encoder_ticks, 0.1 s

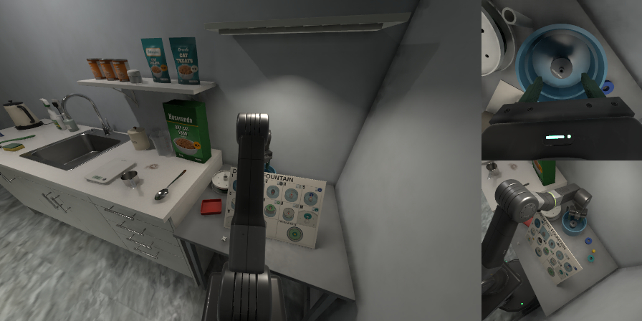R joints 2 57 54 0 69 146, 713 -87 114, 0 0 -100, 53 -85 0, 76. Torso joints 460. Base. Camera -79 4 720, 82 4 -57, 5 -100 0
2068,2699,2661,2045,2830,3711,76,460,0,0,2048

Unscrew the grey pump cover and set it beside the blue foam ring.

2069,2703,2662,2045,2825,3711,76,460,0,0,2048
